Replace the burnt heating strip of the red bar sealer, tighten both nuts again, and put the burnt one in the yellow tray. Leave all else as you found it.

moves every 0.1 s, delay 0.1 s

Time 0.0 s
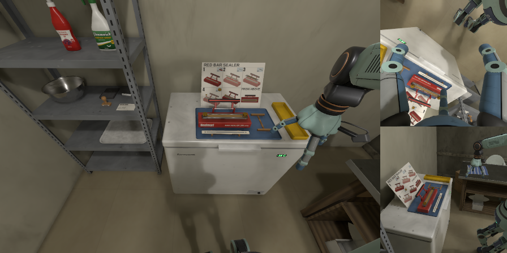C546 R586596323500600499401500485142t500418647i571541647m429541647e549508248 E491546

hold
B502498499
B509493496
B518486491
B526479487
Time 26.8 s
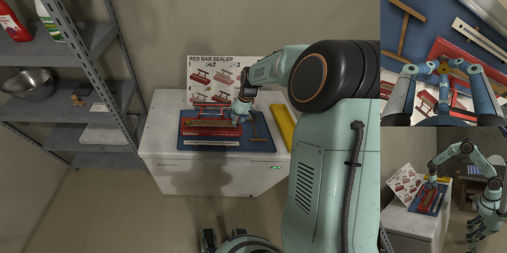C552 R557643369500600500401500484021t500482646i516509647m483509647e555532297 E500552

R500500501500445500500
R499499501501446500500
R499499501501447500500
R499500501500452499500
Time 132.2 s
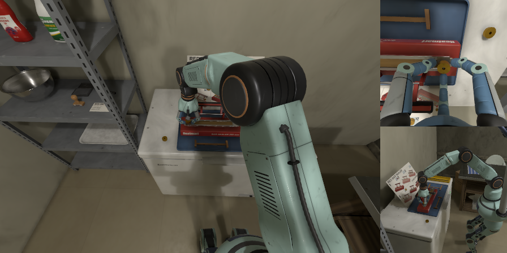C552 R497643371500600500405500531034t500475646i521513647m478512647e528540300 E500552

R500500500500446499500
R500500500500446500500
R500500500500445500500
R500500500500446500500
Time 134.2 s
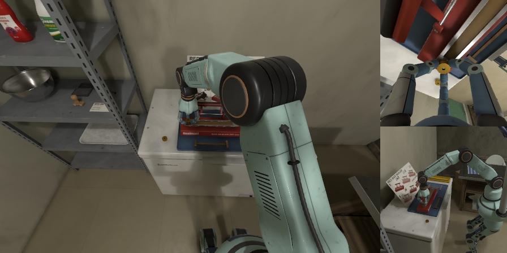C552 R497643371500600500497500400024t500481647i518510647m482511647e528540300 E500552

R501500500500550500500t500506497i489494496m511493496
R501500499500554501500t500509495i484492493m515492493
R500500499500554501500
R500500500499553500500
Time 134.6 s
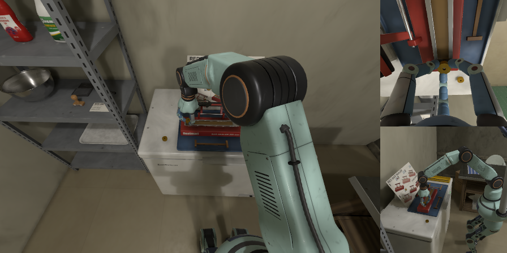C552 R497643371500600500428500431021t500482646i517509647m483509647e529540300 E500552

R500500500499554500500m514494494
R500500500500554500500
R500500500500554501500m514495494
R500500500500554501500
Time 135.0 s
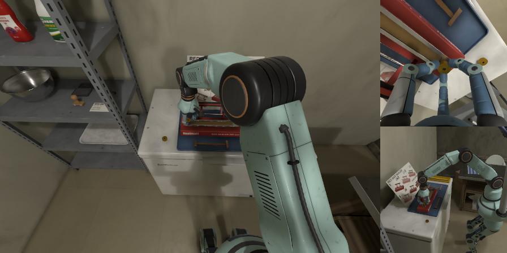C552 R497643371500600500400500505021t500482646i517509647m484509647e528540300 E500552

R500500500500554500500
R499500500499554500500
R499500501499553501500
R500500501500553501500
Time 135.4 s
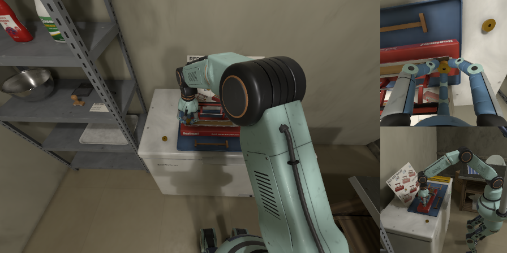C552 R497643371500600499435500576021t500481646i518508647m484509646e528540300 E500552

R500500501500553500500i484495493m513495494
R499500501500554500500
R499500501500554500500
R500500501500554500500
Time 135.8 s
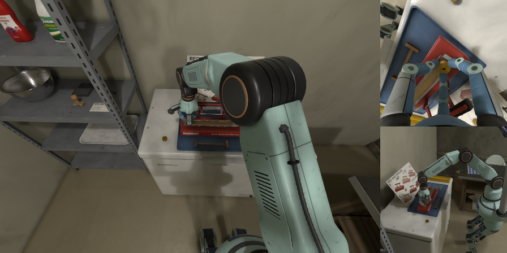C552 R497643371500600500511500599021t500481646i517508647m484508646e528540300 E500552

R500500501500554501500
R500500501500554501500
R500500502500554500500
R500500502500553500500
